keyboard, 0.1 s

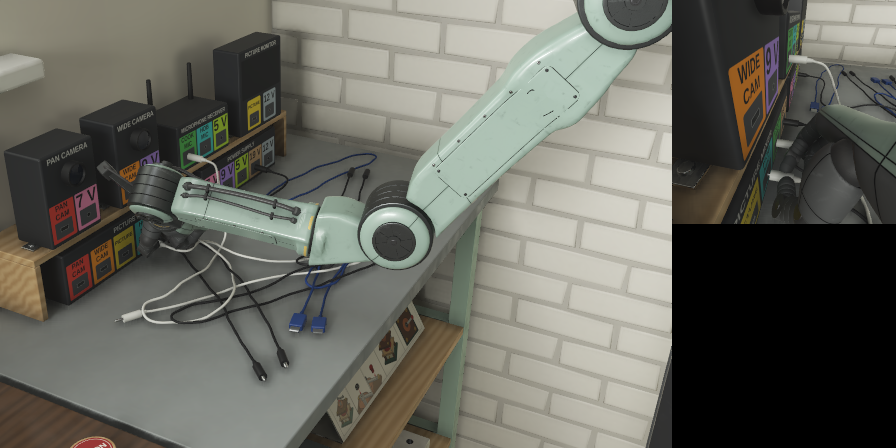R -290 688 1234, -45 85 29, 54 0 84, 0, tips 19 43 128, 24 66 132, 8 54 76, -14 51 68. Base. Camera 707, 1 46 89, 100 -2 0

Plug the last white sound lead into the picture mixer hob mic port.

> a1 r1
